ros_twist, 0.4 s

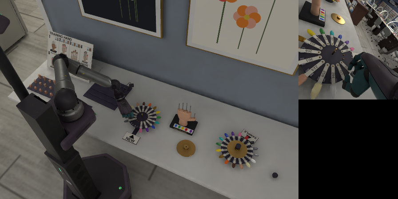R 361 -132 60, 3 -2 -100, -42 -91 0, 6, tips 18 32 106, 18 62 108, 6 43 69, -10 40 60, -22 41 54. Base. Camera -384 -880 1501, 50 39 -78, 57 -82 -4

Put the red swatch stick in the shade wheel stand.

twist: {linear: {x: 0.067, y: 0.151, z: 0.013}, angular: {x: 0.02, y: 0.02, z: 1.40}}
gripper: {position: 0.006}
thumb: {thumb_x: 0.000, thumb_y: 0.000, thumb_z: 0.000}
index: {index_x: -0.003, index_y: 0.001, index_z: 0.000}
middle: {middle_x: 0.000, middle_y: 0.000, middle_z: 0.007}
ring: {ring_x: 0.000, ring_y: -0.001, ring_z: 0.006}
little: {little_x: 0.000, little_y: -0.001, little_z: 0.006}
cmd_vel: {linear: {x: 0.000, y: 0.000}, angular: {z: 0.000}}
